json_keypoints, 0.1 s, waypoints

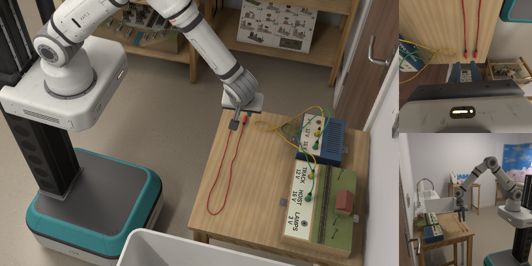R 608 64 87, 0 41 -91, -99 -11 -5, 23. Base. Camera 792 -867 1175, -20 58 -79, 94 33 0
{"arm": {"points": [608.1, 15.4, 196.5, 628.9, 66.6, 87.9, 586.4, 61.7, 85.9]}, "base": [0.0, 0.0, 0.000]}

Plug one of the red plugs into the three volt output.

{"arm": {"points": [610.2, 20.4, 173.8, 628.5, 73.3, 65.5, 585.8, 70.2, 65.3]}, "base": [-0.1, 0.0, 0.000]}
